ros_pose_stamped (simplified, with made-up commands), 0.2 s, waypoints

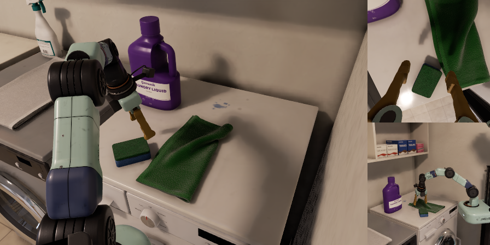R 434 -141 89, 6 -25 -97, -98 -21 0, 80. Camera -193 -84 567, 76 -21 -61, -30 -95 -4
pose: {position: {x: 0.4341, y: -0.1407, z: 0.0892}, orientation: {x: 0.772, y: -0.622, z: 0.104, w: 0.081}}
gripper: {position: 0.0802}

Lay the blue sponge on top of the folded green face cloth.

pose: {position: {x: 0.4231, y: -0.1149, z: 0.0799}, orientation: {x: 0.741, y: -0.668, z: 0.053, w: 0.047}}
